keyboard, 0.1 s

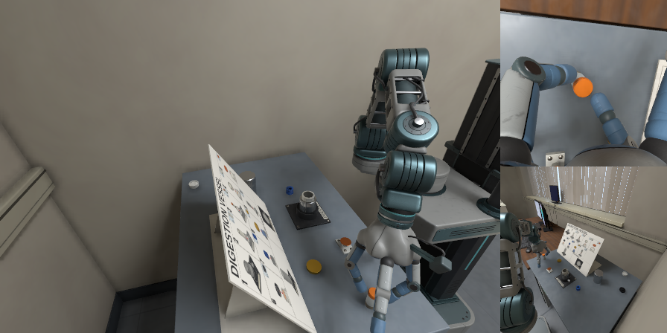R 227 514 285, -15 94 -30, -89 0 46, 30, tips 0 -24 158, 124 0 138, 0 25 158, -124 0 139. Base. Camera 572, -4 54 84, 100 7 0

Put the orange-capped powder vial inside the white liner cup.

> x9 thumb 0 2 0 middle 0 -2 0
